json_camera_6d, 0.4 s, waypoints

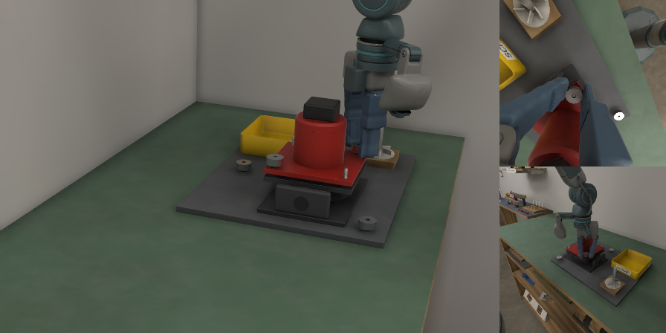R 187 -29 1211, -4 93 35, 39 34 -85, 25. Camera 488, 4 -93 -36
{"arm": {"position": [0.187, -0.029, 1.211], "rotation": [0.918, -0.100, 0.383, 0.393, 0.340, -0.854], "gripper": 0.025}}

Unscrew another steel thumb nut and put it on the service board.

{"arm": {"position": [0.190, -0.033, 1.221], "rotation": [0.318, -0.328, 0.889, 0.947, 0.148, -0.284], "gripper": 0.000}}
